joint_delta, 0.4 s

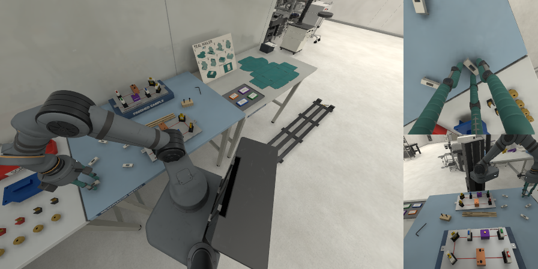R joints 39 -74 36 92 -16 60 -48, 513 130 19, 1 0 -100, -91 41 0, 41. Torso joints 701. Base. Camera -32 101 665, 22 -54 -81, -92 -38 0

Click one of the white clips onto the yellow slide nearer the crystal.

R500500500500500500500476
